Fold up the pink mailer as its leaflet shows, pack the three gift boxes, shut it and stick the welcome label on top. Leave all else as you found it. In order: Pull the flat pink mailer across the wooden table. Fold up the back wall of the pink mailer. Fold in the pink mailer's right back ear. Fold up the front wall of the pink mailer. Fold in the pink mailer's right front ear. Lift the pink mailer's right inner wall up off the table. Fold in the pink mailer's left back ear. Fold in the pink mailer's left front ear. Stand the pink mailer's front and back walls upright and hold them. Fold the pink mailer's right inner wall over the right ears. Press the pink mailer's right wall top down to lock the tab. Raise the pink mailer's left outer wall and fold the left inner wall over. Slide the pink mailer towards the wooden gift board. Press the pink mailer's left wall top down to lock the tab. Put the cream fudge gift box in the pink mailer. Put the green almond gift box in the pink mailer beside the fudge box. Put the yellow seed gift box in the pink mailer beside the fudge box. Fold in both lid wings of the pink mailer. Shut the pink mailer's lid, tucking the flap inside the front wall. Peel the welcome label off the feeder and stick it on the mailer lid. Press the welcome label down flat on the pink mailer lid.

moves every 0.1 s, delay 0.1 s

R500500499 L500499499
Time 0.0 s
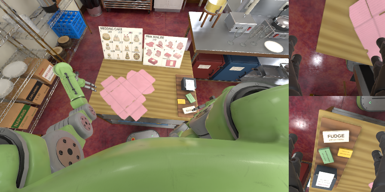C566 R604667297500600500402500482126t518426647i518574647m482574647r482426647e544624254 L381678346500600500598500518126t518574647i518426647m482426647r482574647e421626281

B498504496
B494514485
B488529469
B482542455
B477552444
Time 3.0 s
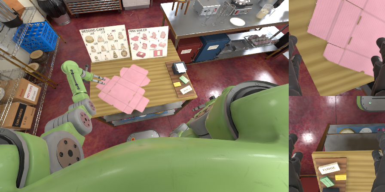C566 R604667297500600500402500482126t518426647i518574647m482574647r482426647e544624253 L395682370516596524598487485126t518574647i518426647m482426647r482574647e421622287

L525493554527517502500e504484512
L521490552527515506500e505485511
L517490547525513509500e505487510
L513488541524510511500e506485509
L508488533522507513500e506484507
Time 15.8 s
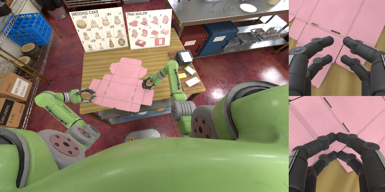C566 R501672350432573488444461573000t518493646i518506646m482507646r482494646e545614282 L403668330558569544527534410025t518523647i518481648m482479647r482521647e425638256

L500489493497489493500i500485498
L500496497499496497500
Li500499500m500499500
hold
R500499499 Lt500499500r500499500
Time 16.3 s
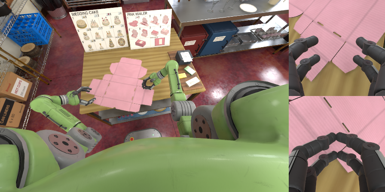C566 R501672350432573487444461573000t518493646i518506646m482507646r482494646e545614282 L402664328557566550542528414062t518539647i518461647m482461646r482539647e427640252

hold
R500498499 L501498499i500501500m500501500
R500497499 L501497500t500499500
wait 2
R501499499
hold
L501499501t500498500i500502500m500502500r500498500
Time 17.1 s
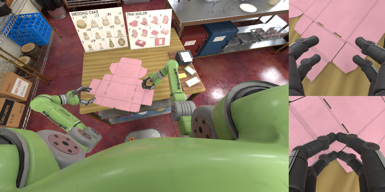C566 R501671350432573487444461573000t518493646i518506646m482507646r482494646e545614282 L402663328557566549542528414060t518538647i518462647m482462647r482538647e427640253

Rt500498499i500501499m500501499r500498499 L500501518498497500500t500496500i500506499m500505500r500495499
R501499500500501500500t500491500i500509500m500510500r500489500 L499503538496494501500t500498500i500502500m500502500r500498500
R502499505497508500500t500486501i500516501m500516501r500483501 L498504549495492501500
R503498510494517499500m500515501r500485501 L498504552495491501500i500499500
R504498511492522498500m500508501 L498504552495491502500
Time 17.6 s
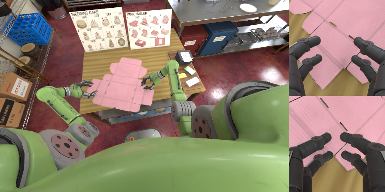C566 R501671351432573489448462576014t518484646i518513646m482515646r482485646e545614281 L402665342554568550548524415054t518535647i518465647m482465647r482536647e424637260

R504499511492523498500r500497500 L497505550495491502500
R504500511492522498500 L497506549495491502500
R504501512492522498500m500499500 L498507550495491502500
R504504513492523497500r500501501 L498509551496491502500
R503507512492522497500 L498512549496491502500
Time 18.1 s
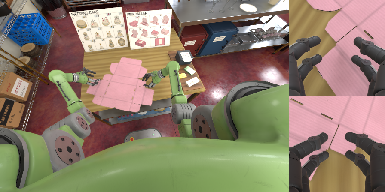C566 R503671358434575506482477596028t518478647i518522647m482523647r482477646e545613278 L400669369545574549559516421055t518535647i518465647m482465647r482536647e418628277

R503514511493520498500t500501500r500501500 L499518543496493502500
R503522510494518499500m500499500r500502500 L499524538497494502500
R502519504497512499500 L499520521498495501500
R500511495r500501500 L498511501
R499504489 L498504487500499501500
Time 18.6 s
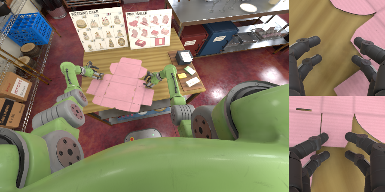C566 R504680363441578518515489598027t518479647i518522647m482522647r482479647e544615276 L399679390538579549568512428055t518535647i518465647m482465647r482536647e414611294

R498500487500499500500 L497501481
R498500489500498500500r500499500 L498501475501502500500r500501500
R500500493500496501500 L498501469501504500500r500502500
R501500495500495501500 L498502465501506499500
R501500495500495501500 L498502463501506499500r500503500
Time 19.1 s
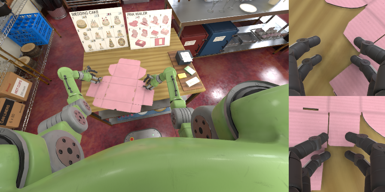C566 R504680359440578516513489599027t518479647i518522647m482522647r482480646e544616273 L398680381539578549566513426055t518535647i518465647m482465647r482534646e416621286

R500500495500495501500r500498501 L499501462501506499500r500504500
R499500494500495500500r500497501 L500501462501506499500
R499500494500495500500 L500501462501506499500r500504501
R498500494500495501500 L501501462501506499500r500504501
R498500494500495501500r500496501 L501501462501506498500
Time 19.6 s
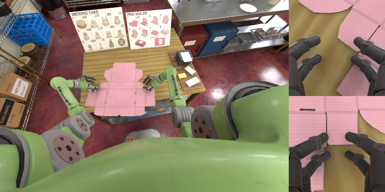C566 R503680357438578511504489599027t518479647i518522647m482522647r482480646e544616274 L397679362545577546559514420055t518535647i518465647m482465647r482535646e418630273

R498500494500495501500 L502502462501505498500r500504501
R497500494500495501500r500495501 L502502461501506499500
R496500493501495501500 L503502461500506499500
R496500494500496501500 L503502469500505499500
L502501480t500501500i500499500m500499500r500505501
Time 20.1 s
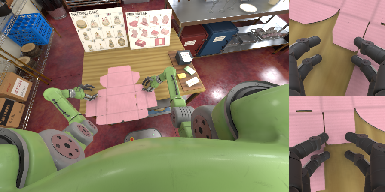C566 R501680353436577505494488599027t518479647i518522647m482522647r482480646e544615275 L397679340551575543551514415055t518535647i518465647m482465647r482535647e422636262

R499500499500499500500r500495501 L503490487501502499500t500502500i500498500m500498500r500507501
R500500499 L504474490503501498500t500502500r500508500
L507466485505500497500r500502500
Rr500497501 L511469476506500496500i500499500r500498499
L510479479505500496500r500496500
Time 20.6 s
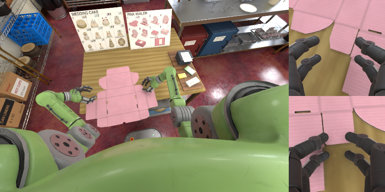C566 R501680353436577504492489599027t518479647i518522647m482522647r482478646e544615275 L400669332554571546550517415058t518537647i518463647m482463647r482541647e424638257

L504491490502500498500
hold
Rr500498501
hold
Rr500499501
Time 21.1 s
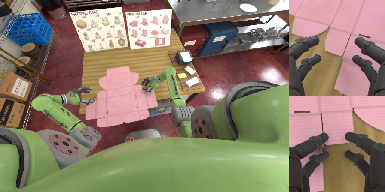C566 R501680353436577504492489599027t518479647i518522647m482522647r482477647e544615275 L401666329555568548551518416059t518537647i518463647m482463647r482538647e427640253

Rr500500501
L500500499
L499501499
Rr500500501 L497503499499501500500
Rr500501500 L495505499498502500500
L493506498498502501500
L492507497498502501500
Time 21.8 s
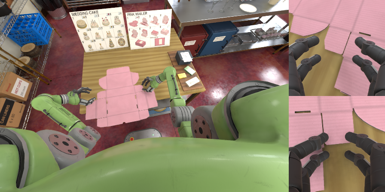C566 R501680353436577503492489599027t518479647i518522647m482522647r482478647e544615276 L400667329556569546550517415059t518537647i518463647m482463647r482538647e425639255

L492507497498502500500e492494505
L493506496497503500500
L493504494497503501500
Rr500501500 L494503492497503501500
L494501491496504500500
